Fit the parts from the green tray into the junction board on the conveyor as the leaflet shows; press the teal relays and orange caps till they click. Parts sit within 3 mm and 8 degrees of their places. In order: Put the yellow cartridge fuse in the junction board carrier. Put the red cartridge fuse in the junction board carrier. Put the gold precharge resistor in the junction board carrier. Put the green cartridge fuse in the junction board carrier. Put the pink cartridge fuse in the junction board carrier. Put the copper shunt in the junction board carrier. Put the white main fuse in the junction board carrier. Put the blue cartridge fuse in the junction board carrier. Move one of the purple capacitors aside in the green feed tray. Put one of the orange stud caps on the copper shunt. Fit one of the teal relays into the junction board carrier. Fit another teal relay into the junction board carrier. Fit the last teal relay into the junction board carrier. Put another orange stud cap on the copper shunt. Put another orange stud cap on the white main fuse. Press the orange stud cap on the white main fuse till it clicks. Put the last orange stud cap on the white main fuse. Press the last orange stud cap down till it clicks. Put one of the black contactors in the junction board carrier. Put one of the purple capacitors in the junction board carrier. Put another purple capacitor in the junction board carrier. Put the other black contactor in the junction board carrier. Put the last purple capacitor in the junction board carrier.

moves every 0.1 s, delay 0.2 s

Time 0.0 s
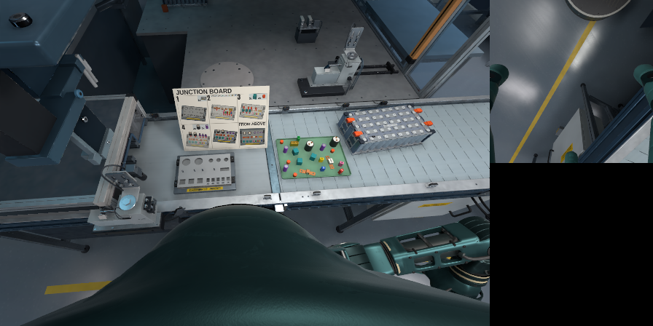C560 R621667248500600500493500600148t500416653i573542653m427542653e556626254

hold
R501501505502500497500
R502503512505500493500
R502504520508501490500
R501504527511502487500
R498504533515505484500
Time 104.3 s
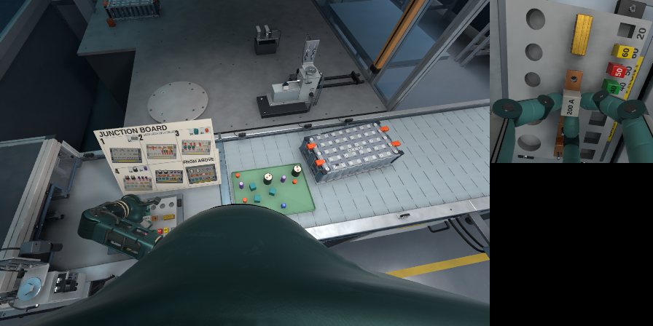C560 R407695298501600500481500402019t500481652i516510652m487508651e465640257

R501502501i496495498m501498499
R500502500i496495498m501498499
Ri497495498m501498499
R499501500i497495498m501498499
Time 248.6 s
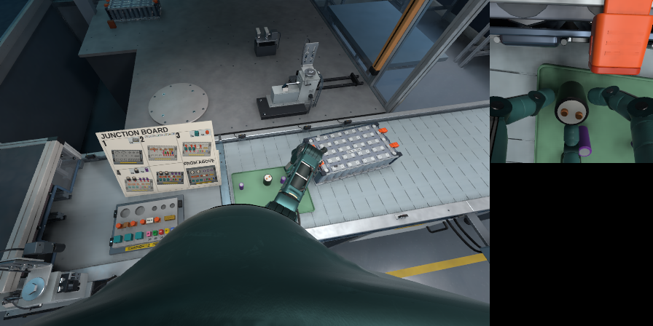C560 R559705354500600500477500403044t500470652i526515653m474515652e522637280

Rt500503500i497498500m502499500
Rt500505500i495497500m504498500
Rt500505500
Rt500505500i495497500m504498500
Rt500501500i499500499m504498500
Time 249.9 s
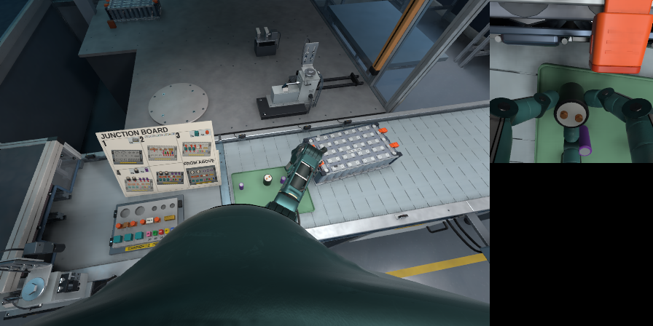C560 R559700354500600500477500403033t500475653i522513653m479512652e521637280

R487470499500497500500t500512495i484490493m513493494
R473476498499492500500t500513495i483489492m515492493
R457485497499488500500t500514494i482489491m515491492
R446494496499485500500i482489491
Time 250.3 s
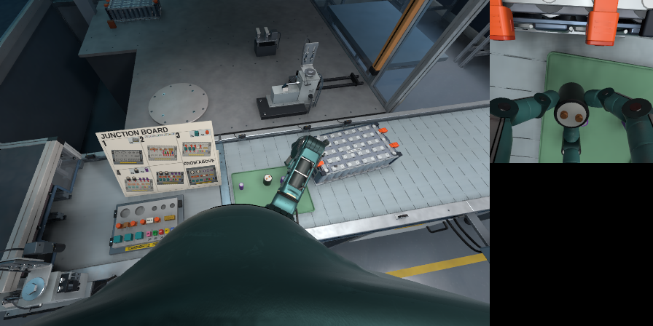C560 R551688353501600500485500401032t500476653i522512653m479512652e518639278

R440499494499483500500i482489491
R439499493499483501500
R440500492500483501500
R440500491500482501500
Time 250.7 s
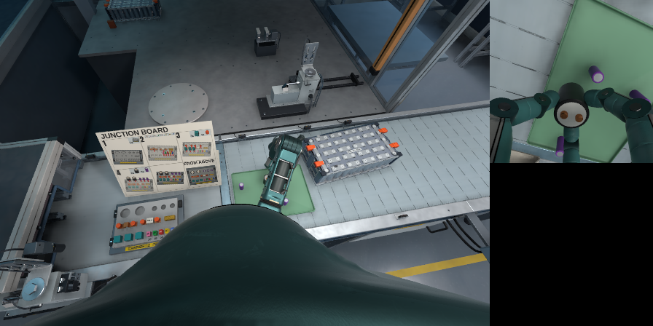C560 R528687351501600499506499400032t500476652i522512653m479512652e509643272

R440501489499483501500
R440501488499483501500
R441500488500483501500
R441500488500483501500
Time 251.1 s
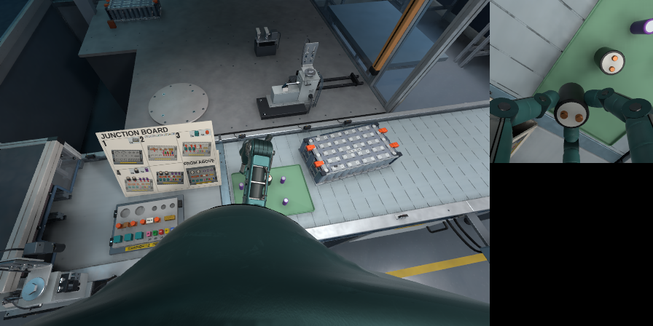C560 R499688346501600499535498406032t500476652i522512653m479512652e502645267

R441501487500483501500
R441501486500483501500
R441500486500483501500
R441500486499483501500
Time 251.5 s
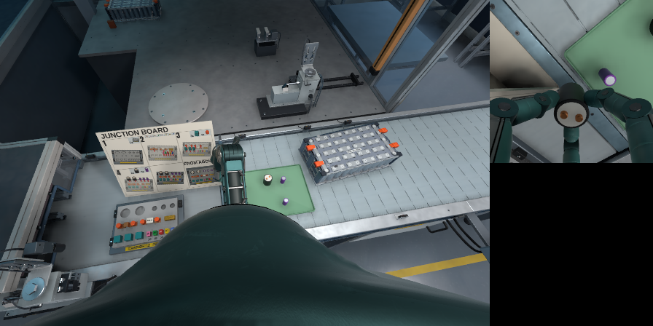C560 R476688341501600499556499417032t500476652i522512653m479512652e496646264

R441500486499483501500i482488491
R441500485500484501500i483488491
R441500484500484501500i483488491
R441500484500484501500i483488491
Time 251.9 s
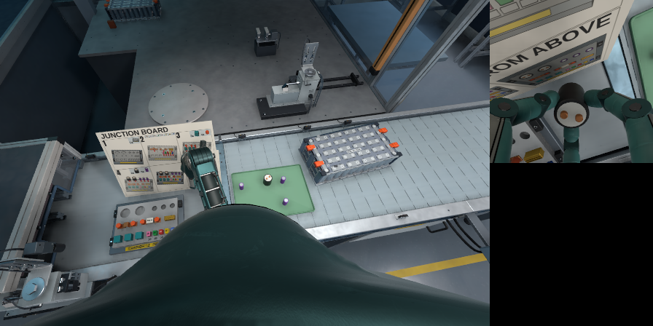C560 R450689335501600499575498433032t500476652i522512653m479512652e490645265

R442500482500485501500i483488491
R443499481500485501500i483488491
R443499480500485501500i483488491
R444499479500486501500i483488491
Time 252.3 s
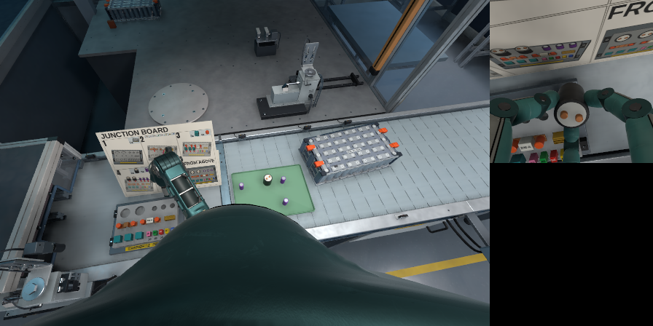C560 R425689327501600499588498453032t500476652i522512653m479512652e480642268

R445498478500486501500i483488491
R447498478500487501500i483488491
R451499479500488501500i483488491
R456500479500489501500i483488491
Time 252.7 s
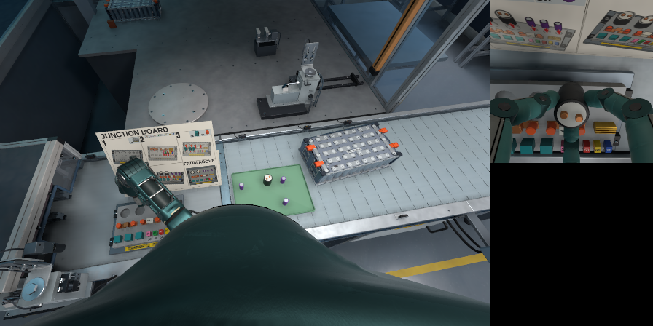C560 R401689318501600499596498472032t500476652i522512653m479512652e467637271

R462501481500491501500i483488491
R469502484500492501500i483488491
R478508488501494502500i483488491
R487514493501497501500i483488491
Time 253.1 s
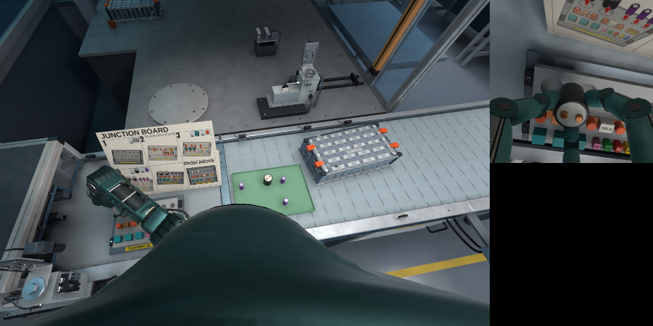C560 R384690309501600500599499487032t500476652i522512653m479512652e456630272

R495515496500499501500i483488491
R499512500i483488491
R501507501i483488491
Ri483487491
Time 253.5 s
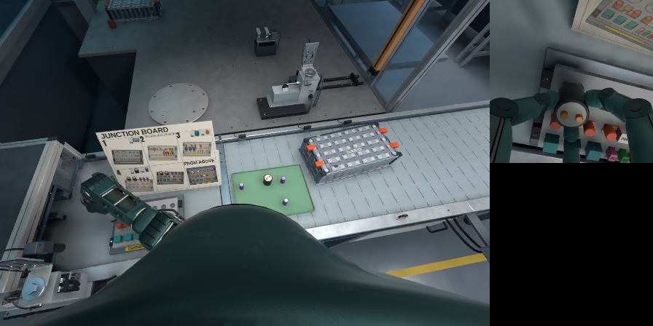C560 R380696307500600500599500490032t500476652i522512653m479512652e454629272

Ri483487491
Ri483487491
Ri483487491
Ri483487491
R501499499i483487491
Ri483487491
Ri483487491
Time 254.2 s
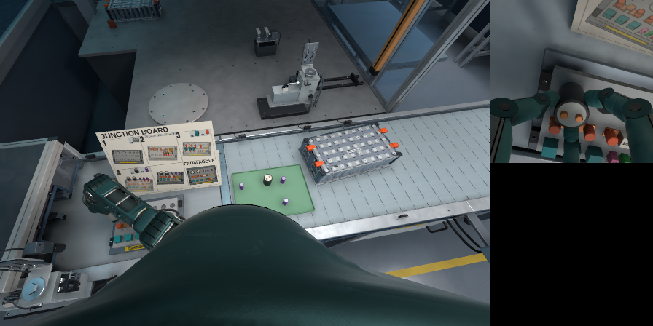C560 R380696307500600500599500490032t500476652i522512653m479512652e454629271

Ri483487491m515492493
Ri483487491
Ri483487491
R500500500i483487491
R499500500i483487491
R499501500500501500500i484487491
Ri484487491
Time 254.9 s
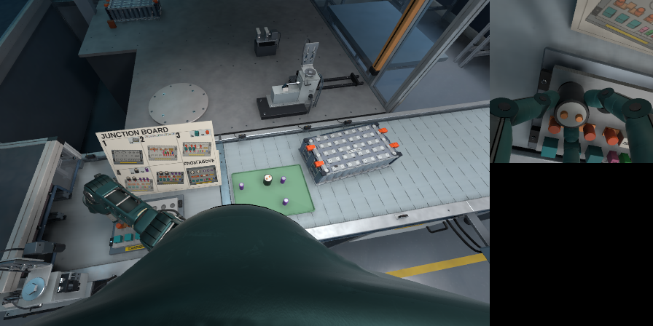C560 R380697307500600500599500490032t500476652i522512653m479512652e454629271

R501501499i484487491m515492493
R501501499i484487491m515492493
R501502499i484487491m515492493
R500502500i484487491m515492493
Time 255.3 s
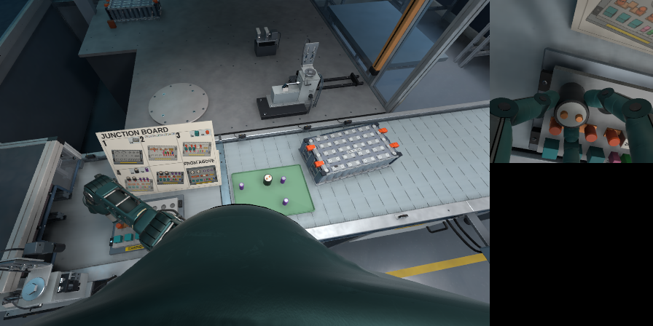C560 R380697307500600500599500489032t500476652i522512653m479512652e454629271

R500503500i484487491m515492493
R500504500i484487491m515492493
R500505500i484487491m515492493
R500504500i484487491m515492493
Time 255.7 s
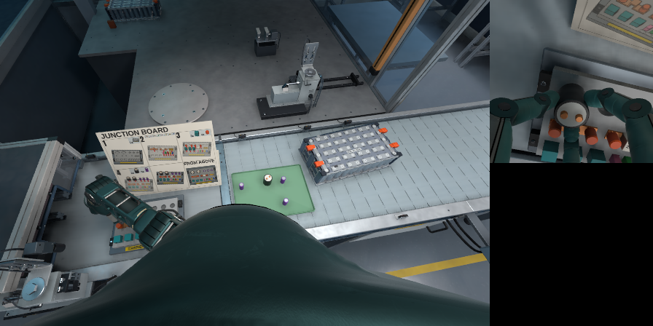C560 R380699307500600500599500489032t500476652i522512653m479512652e453629271

Ri484486491m515492493
Ri484487491m515492493
Ri484487491m515492493
Ri484487491m515492493
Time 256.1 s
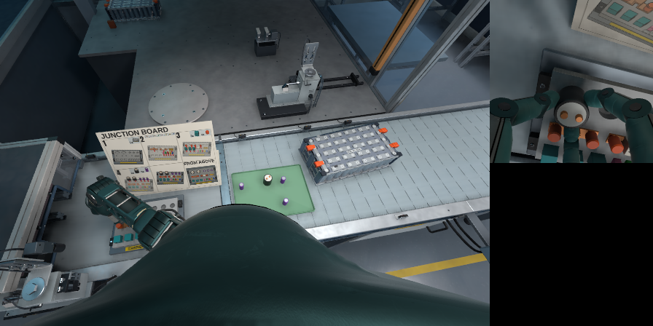C560 R380700307500600500599500489032t500476652i521512653m479512652e453628272

Ri484487491m515492493
R500501500t500507497i492493496m508496497
Rt500501500i499500500m501500500
R501500500500499500500t500499500i501500500m499500500
Rt500498500i501501500m499501500
Rt500498500i501501500m498501500
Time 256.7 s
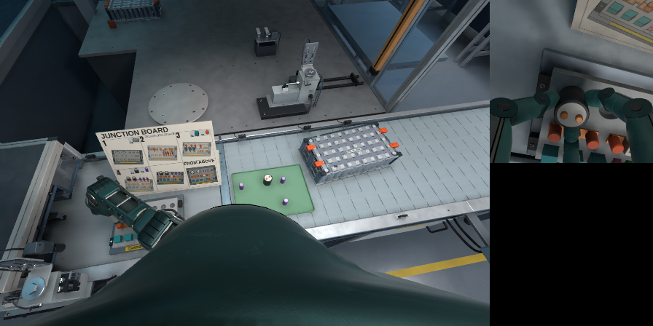C560 R380700307500600500599500489034t500475653i523513653m478512652e453628272

R500500500t500498500i502501500m498501500
R500497500t500496500i504502500m496503500
R500493500500501500500
R500489500
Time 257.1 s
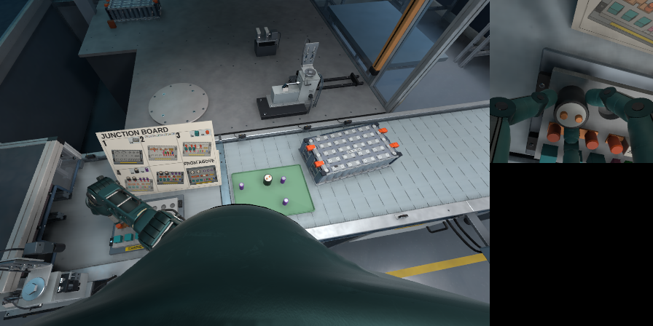C560 R380700307500600500599500490039t500472653i524514653m476514652e453628272

R500486500
R500487500
R500490500
R500493500
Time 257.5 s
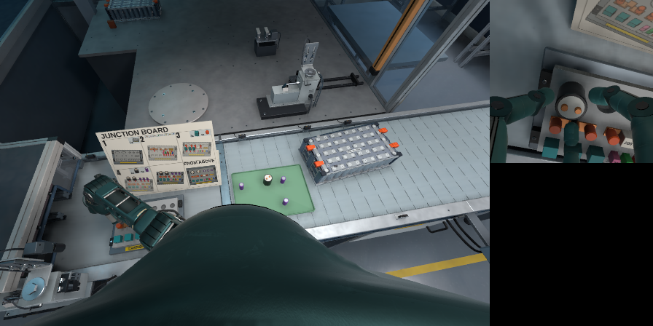C560 R380695307500600500599500489046t500469653i527516653m473516652e454629271

hold
hold
hold
R507498505500501500500t500506500i494497500m504497500
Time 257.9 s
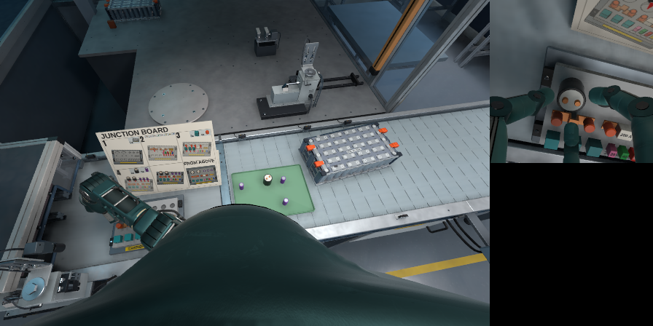C560 R380693307500600500599500489046t500469653i527516653m473516652e454629271

R516497510499502499500
R524497514499504499500t500506500m504497500
R528497516499505500500t500505500i495497499m504497500
R535498518500506500500m504497500
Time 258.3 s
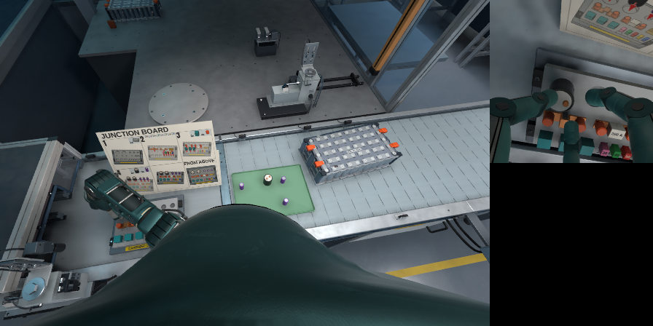C560 R386692311501600499599499486035t500475653i522513653m477513652e458632272

R541498521500507499500t500504498i494496497m505497498
R549499522500508499500t500501500i499499500m502499500
R554499523500509500500
R557500522499509500500
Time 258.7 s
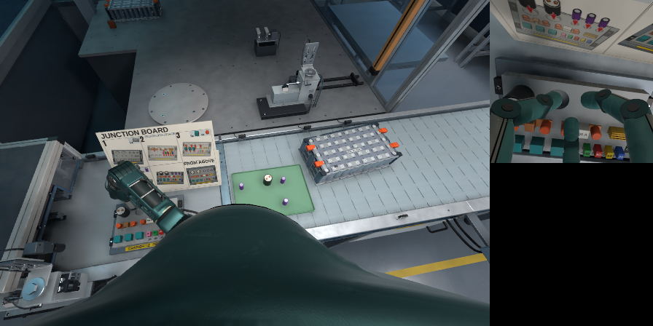C560 R407691321500600499596499474025t500479652i518510652m481511652e469638271

R557501520499510499500
R558503519500511499500
R558503518501511499500
R559502516500511499500
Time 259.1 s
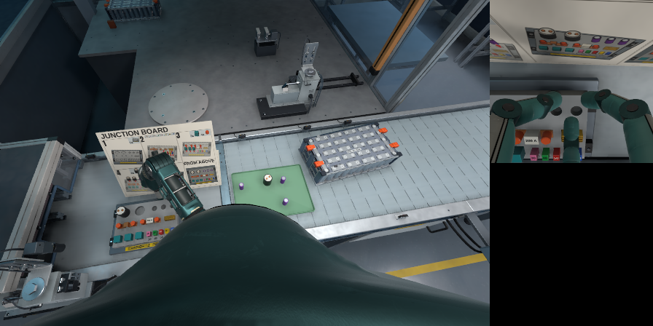C560 R432692329500600499591500459027t500479653i519511652m481511653e482643269

R560502515500511499500
R560503514500512499500
R560502513500512499500
R560502512500512499500
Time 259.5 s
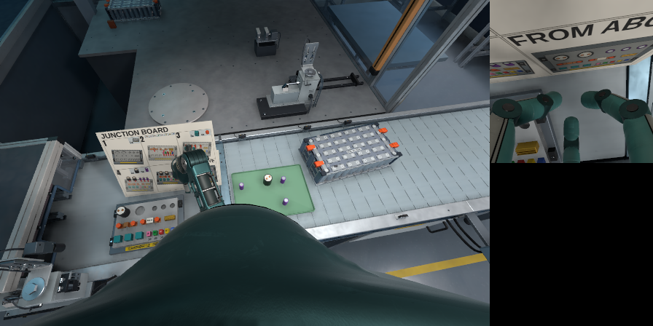C560 R455692335500600499584500445027t500479653i519511652m481511653e492645265

R561502511500513499500
R560502510500514499500
R561502509500514499500
R561502509500514499500
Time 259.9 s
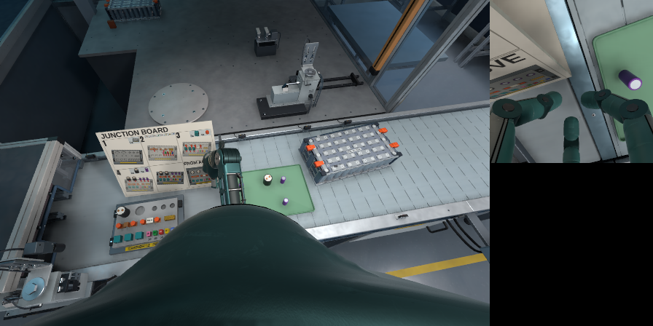C560 R481693340499600498572499430027t500479653i519511652m481511653e499646263

R561501509501514499500
R560501507501513499500
R559501506500513499500
R554500505500513499500
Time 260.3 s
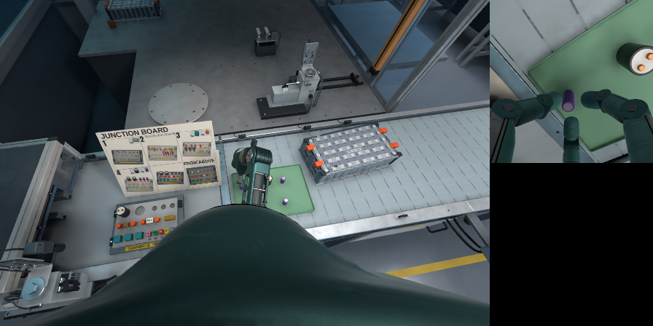C560 R508694343499600499556500417027t500479653i519511652m481511653e504645265

R550500504500512499500
R543500503500510499500
R538500502500509499500
R532500501501507499500
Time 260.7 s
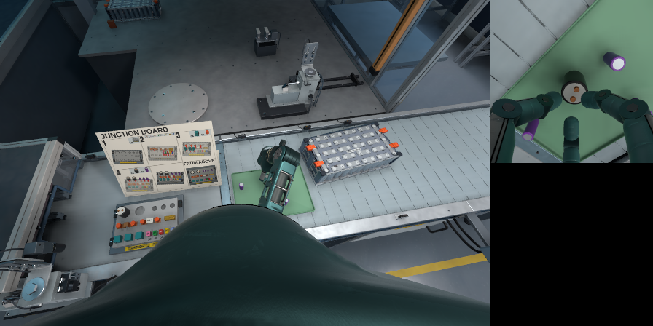C560 R530694344499600499540500408027t500479653i519511652m481511653e511644269

R527500501501506499500
R519502500500505499500
R514502500500503499500
R507502500
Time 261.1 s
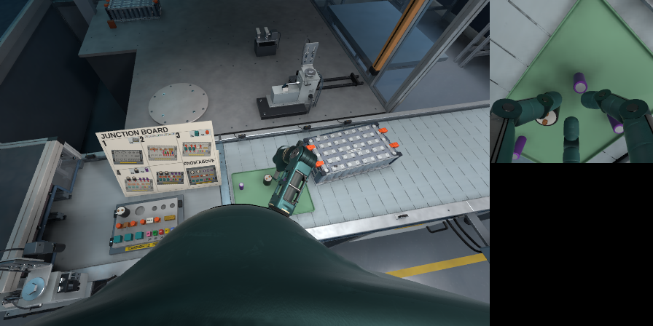C560 R542695345500600500531500405027t500479653i519511652m481511653e515642271

R502500500
R500500500
R500500500500501500500
hold
hold
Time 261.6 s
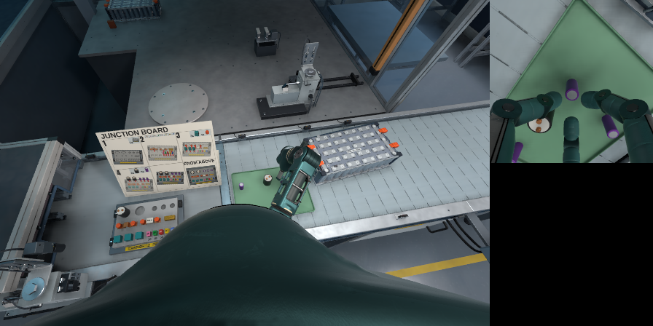C560 R544695345500600500530500404027t500479653i519511652m481511653e516642271

hold
hold
R499500500
R499500501
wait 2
